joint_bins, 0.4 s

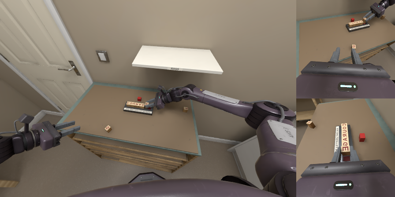R joints 68 47 -86 89 -32 18 -123, 566 -45 949, 21 79 -58, 96 -26 -1, 27. L joints 53 124 -82 136 -8 20 -109, 384 320 1049, 62 -53 -58, -65 -76 0, 36. Torso joints 770. Base. Camera 133 -6 1480, 67 -6 -74, -9 -100 0

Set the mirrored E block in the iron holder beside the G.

124 123 126 122 132 128 125 51 128 128 128 128 128 128 128 83 128 128 128 128
